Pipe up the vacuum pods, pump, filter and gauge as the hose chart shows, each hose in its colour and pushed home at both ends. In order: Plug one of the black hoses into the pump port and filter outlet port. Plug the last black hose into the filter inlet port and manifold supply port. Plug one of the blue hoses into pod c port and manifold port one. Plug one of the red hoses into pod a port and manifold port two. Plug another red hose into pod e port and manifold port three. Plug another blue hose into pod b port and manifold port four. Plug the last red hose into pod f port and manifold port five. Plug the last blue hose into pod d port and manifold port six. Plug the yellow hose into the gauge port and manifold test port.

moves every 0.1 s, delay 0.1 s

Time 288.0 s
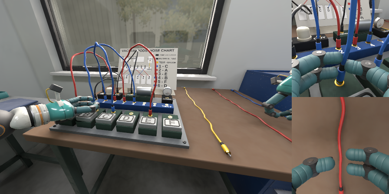C523 R618549323501600500599499487014t500484630i512515631m488515631e626492249 L450543340557514581582501442004t500514630i512495631m488490630e379522229 E500523

L499501502495499498500t500486491i500511493m500510494
L499501502494499498500t500482488i500514491m500513492
L499502502494499499500m500513492
L499503501
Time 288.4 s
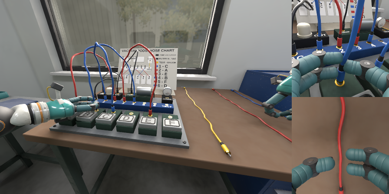C523 R618549323501600500599499487014t500484630i512515631m488515631e626492249 L449543341556519581582496443002t500512629i512495630m488491630e379522230 E500523

L500505500i500515491
L500509499
L500513499m500513492
L499517499
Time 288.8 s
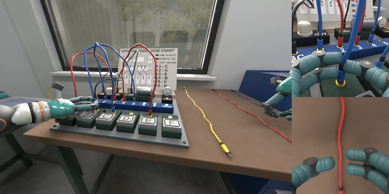C523 R618549323501600500599499487014t500484630i512515631m488515631e626492249 L449544341556519581583495444002t500512629i512495630m488491630e379522230 E500523

L499521499
L499520498
hold
L499512499
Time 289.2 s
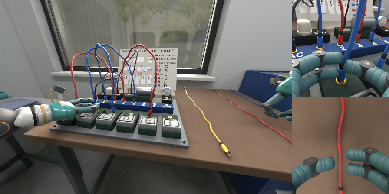C523 R618549323501600500599499487014t500484630i512515631m488515631e626492249 L449545342556518581582495444002t500512629i512495630m488491630e379521231 E500523

L499509499
L499508499
hold
hold
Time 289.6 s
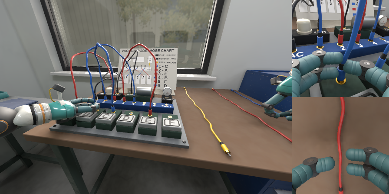C523 R618549323501600500599499487014t500484630i512515631m488515631e626492249 L449545341556519580582495444002t500512629i512495630m488491630e379521231 E500523

hold
L499504499
L500501500500500500500
L500500500
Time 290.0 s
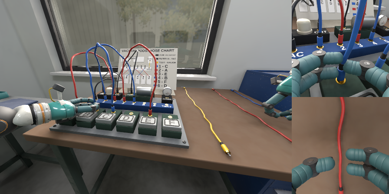C523 R618549323501600500599499487014t500484630i512515631m488515631e626492249 L449545341556520580583495444002t500512629i512496630m488491630e379521230 E500523

Li500514491
Lt500489492i500508494m500508494
Lt500500498i500495499m500498499
Lt500507501i500487500m500491500
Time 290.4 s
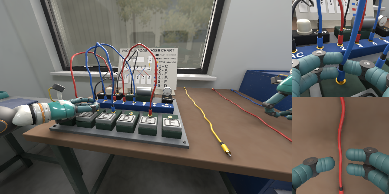C523 R618548323501600500599499487014t500484630i512515631m488515631e626491249 L449545341556519580582495444002t500512629i512495630m488491630e379522230 E500523

Lt500509502i500486501m500490501
Lt500509502i500488501m500490502
Lt500504500i500495500m500491501
Lt500500499i500499500
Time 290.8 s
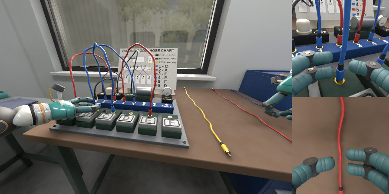C523 R618549323501600500599499487014t500484630i512515631m488515631e626491249 L450545341556519581583495444022t500521630i512481631m488483630e379522230 E500523

Lm500494500
hold
Lm500497501
hold
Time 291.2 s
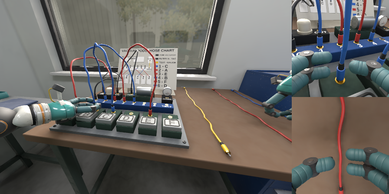C523 R618549323501600500599499487014t500484630i512515631m488515631e626492249 L449545341556519581583495444023t500520629i512481630m488479630e380523230 E500523

hold
R499512500500498500500 L492499490m500499500
R499523501500497500500 L485497479m500499500
R499525500500497501500 L482494473m500502500
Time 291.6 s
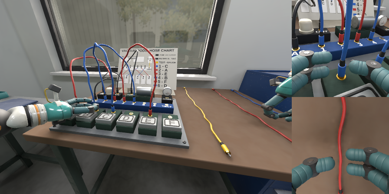C523 R618552323500600500599500489014t500484630i512515631m488515631e626492249 L447545338556519581583495444023t500520629i512481630m488478631e379522228 E500523

R500520500e496513500 L482490473m500503499
R500517499 L483485474499501500500
R500514500 L485480477497501501500
R500509501 L488472481495501504500m500501500
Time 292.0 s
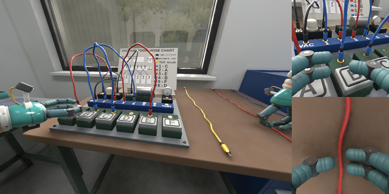C523 R618560323500600500600500491014t500484630i512515631m488515631e624497249 L439539327556520580582494444022t500520629i512481630m488480630e370514218 E500523

R500507500t500505500i500496500m500495500 L491466486493501505500
Rt500506500i500495500 L495461493490501507500
Ri500495500m500495500 L499459499488501508500
Rt500504500i500495500m500495500 L501456503487502509500
